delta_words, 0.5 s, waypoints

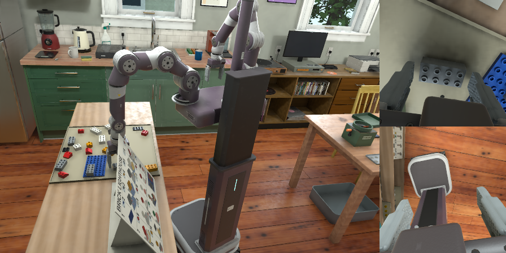R 197 563 1616, 0 100 0, 84 0 54, 94. L -274 832 1052, 0 100 0, -91 0 -41, 79. Base. Camera 866, 4 50 87, 100 -8 0

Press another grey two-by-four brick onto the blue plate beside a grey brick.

R right 0 L right 1 down 9 tipaway 0
